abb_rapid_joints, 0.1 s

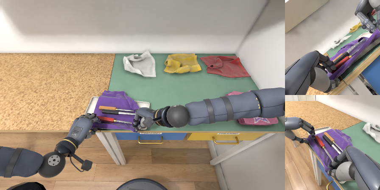R joints 78 30 -113 118 -150 34 -87, 378 57 846, -27 38 -88, 82 57 0, 0, tips 14 40 125, 21 50 125, 4 48 126, -13 47 122, -28 49 109. L joints 51 74 -118 131 -55 -62 119, 381 237 826, 53 -12 -84, -82 18 -55, 24, tips 15 -27 125, 21 -67 125, 4 -67 126, -12 -67 122, -28 -69 109. Torso joints 696. Base. Head 5 52. Camera 125 7 1401, 61 5 -79, 9 -100 0
T_ROB_R: MoveAbsJ [77.9,30.5,-113.5,118.0,-150.3,33.7,-87.4], vmax, fine, tool0;
T_ROB_R: g_MoveTo 0.0;
T_ROB_R: Set_thumb [13.6,40.2,125.0];
T_ROB_R: Set_index [20.8,49.7,125.4];
T_ROB_R: Set_middle [4.2,48.2,126.0];
T_ROB_R: Set_ring [-12.6,47.2,121.6];
T_ROB_R: Set_little [-28.0,48.9,108.8];
T_ROB_L: MoveAbsJ [50.9,73.8,-118.4,131.5,-55.4,-62.0,118.6], vmax, fine, tool0;
T_ROB_L: g_MoveTo 24.5;
T_ROB_L: Set_thumb [15.2,-27.1,124.6];
T_ROB_L: Set_index [21.0,-66.5,125.3];
T_ROB_L: Set_middle [4.4,-66.7,125.5];
T_ROB_L: Set_ring [-12.3,-67.0,121.6];
T_ROB_L: Set_little [-27.9,-68.8,109.0];
Set_torso [696.2];
Set_base [0.0,0.0,0.0];
Set_head [4.9,51.9];

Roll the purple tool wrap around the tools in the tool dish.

T_ROB_R: g_MoveTo 0.1;
T_ROB_R: Set_thumb [17.3,63.2,115.6];
T_ROB_R: Set_index [19.3,38.5,120.9];
T_ROB_R: Set_middle [4.8,40.7,122.0];
T_ROB_R: Set_ring [-12.6,48.0,121.6];
T_ROB_R: Set_little [-28.0,48.8,108.7];
T_ROB_L: MoveAbsJ [50.9,75.2,-118.3,131.1,-56.6,-60.7,119.9], vmax, fine, tool0;
T_ROB_L: g_MoveTo 24.1;
T_ROB_L: Set_index [21.0,-66.0,125.8];
T_ROB_L: Set_ring [-12.3,-66.4,121.5];
T_ROB_L: Set_little [-27.8,-69.0,109.0];
